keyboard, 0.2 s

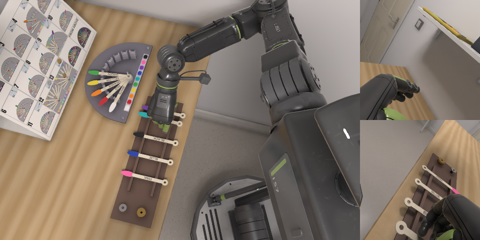R -46 1005 398, 1 100 0, -27 1 -96, 0, tips 18 35 106, 19 56 107, 6 43 69, -10 40 62, -21 40 55. L -168 624 -102, -80 35 48, 51 -3 86, 96, tips 15 12 123, 21 -106 124, 4 -106 125, -13 -107 122, -28 -104 102. Base. Camera 1035, -1 93 37, 100 1 0

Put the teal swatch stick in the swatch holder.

R> a7 r32 w7 e1 thumb 0 1 -1 index 0 -1 -1 middle 0 0 -2 ring 0 0 -1 little 0 0 -1
